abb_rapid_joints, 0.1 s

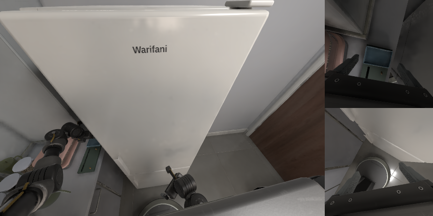R joints -27 0 -25 118 7 -76 -27, 258 -81 203, 23 26 -94, 64 -76 -5, 110. L joints 38 21 4 46 -48 -64 29, 644 433 243, 26 -2 -96, -7 -100 0, 110. Torso joints 926. Base. Camera 125 -16 977, 71 -14 -69, -19 -98 0
T_ROB_R: MoveAbsJ [-26.9,-0.4,-24.6,118.1,7.4,-75.6,-26.7], vmax, fine, tool0;
T_ROB_R: g_MoveTo 110.0;
T_ROB_L: MoveAbsJ [37.6,21.3,3.6,46.4,-47.6,-63.8,28.6], vmax, fine, tool0;
T_ROB_L: g_MoveTo 109.9;
Set_torso [925.6];
Set_base [0.0,0.0,0.0];

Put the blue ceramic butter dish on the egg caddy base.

T_ROB_R: MoveAbsJ [-27.0,-0.1,-25.0,118.3,7.7,-75.4,-26.6], vmax, fine, tool0;
T_ROB_L: MoveAbsJ [37.3,21.3,3.9,47.1,-48.1,-64.0,29.0], vmax, fine, tool0;
